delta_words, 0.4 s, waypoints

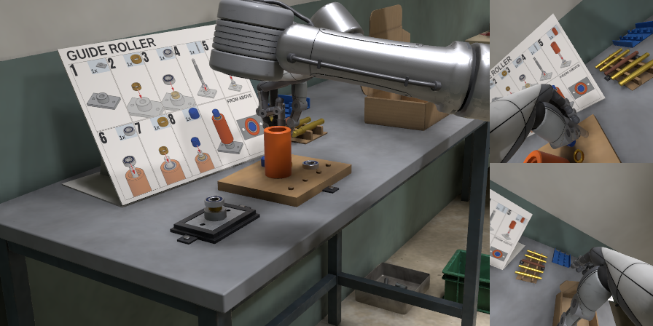R 285 121 1505, 0 100 0, -57 0 82, 104, tips 9 -10 133, 25 112 135, 7 113 135, -11 113 131. L 61 363 1322, -5 100 3, 84 5 -55, 7, tips 16 -38 134, 26 -59 135, 7 -63 136, -11 -44 67. Camera 446, -1 31 95, 100 4 0

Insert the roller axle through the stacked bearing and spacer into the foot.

R right 0 L up 54 away 1 tipaway 0 close 7t501487496i499505498m500507497r500499495
